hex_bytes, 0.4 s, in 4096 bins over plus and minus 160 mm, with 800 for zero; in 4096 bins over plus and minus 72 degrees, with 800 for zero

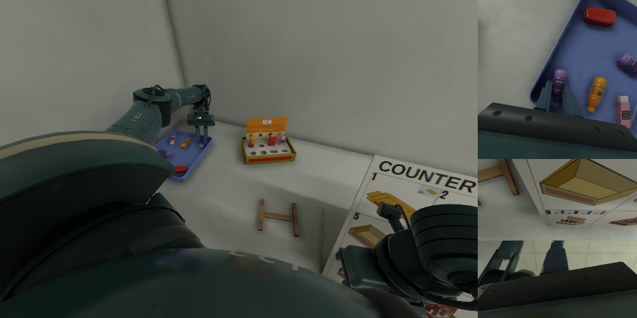R 211 371 51, 0 100 -1, 99 0 -16, 0. L -166 442 577, -3 88 -47, -100 0 5, 21. Base. Head 42 44. Camera 462, 0 69 72, 100 0 0

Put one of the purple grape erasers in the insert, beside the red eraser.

800800800800800800FF69157B664180E8017E8E91800800800800800
